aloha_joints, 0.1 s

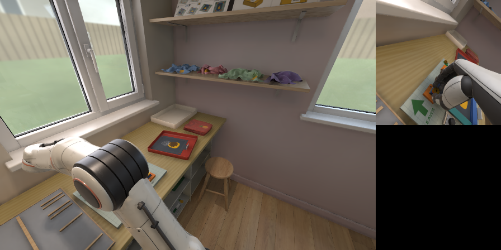R joints -20 26 87 -62 78 75, 694 98 864, 0 0 -100, 49 -87 0, 16, tips 20 48 176, 34 86 178, 9 86 177, -14 61 79, -31 59 72. Torso joints 359. Base. Camera 8 96 1452, 64 -59 -49, -68 -73 0
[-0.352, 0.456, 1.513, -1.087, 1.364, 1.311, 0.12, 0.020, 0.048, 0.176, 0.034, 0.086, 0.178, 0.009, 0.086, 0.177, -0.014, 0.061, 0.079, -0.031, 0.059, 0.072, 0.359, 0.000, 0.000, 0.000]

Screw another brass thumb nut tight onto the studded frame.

[-0.363, 0.616, 1.268, -1.173, 1.757, 1.397, 0.01, 0.025, 0.065, 0.171, 0.032, 0.078, 0.175, 0.009, 0.079, 0.175, -0.014, 0.061, 0.079, -0.031, 0.059, 0.073, 0.359, 0.000, 0.000, 0.000]
